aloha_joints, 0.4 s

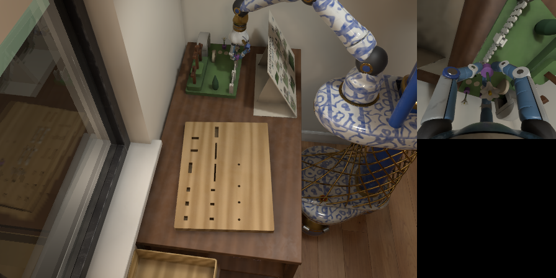R joints 27 48 3 77 2 54 -26, 579 -228 118, 5 5 -100, 100 -1 4, 18, tips 0 -17 146, 16 9 147, -14 8 146. Torso joints 548. Base. Camera 484 1160 1299, 11 -60 -79, -99 -13 -4
[0.473, 0.843, 0.051, 1.340, 0.030, 0.938, -0.448, 0.13, 0.000, -0.017, 0.146, 0.016, 0.009, 0.147, -0.014, 0.008, 0.146, 0.548, 0.000, 0.000, 0.000]

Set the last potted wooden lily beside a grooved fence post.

[0.577, 1.044, 0.045, 1.057, 0.031, 1.027, -0.548, 0.02, 0.000, -0.009, 0.143, 0.006, 0.003, 0.141, -0.005, 0.003, 0.142, 0.548, 0.000, 0.000, 0.000]
